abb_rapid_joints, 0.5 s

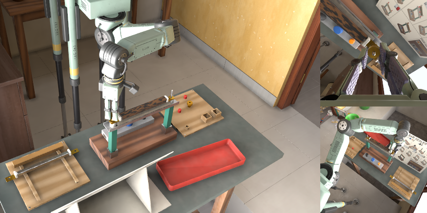R joints -21 116 80 86 64 101 -115, 692 -235 268, 0 0 -100, 72 -70 0, 25. Torso joints 618. Base. Camera 1525 -690 1166, -58 46 -67, 55 83 10
MoveAbsJ [-20.9,116.0,80.3,85.5,64.3,100.7,-115.0], vmax, fine, tool0;
g_MoveTo 25.2;
Set_torso [618.2];
Set_base [0.0,0.0,0.0];

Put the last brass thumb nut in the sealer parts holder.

MoveAbsJ [-21.3,117.9,82.1,85.4,62.3,99.2,-145.2], vmax, fine, tool0;
g_MoveTo 19.6;
Set_base [-0.1,0.1,0.0];
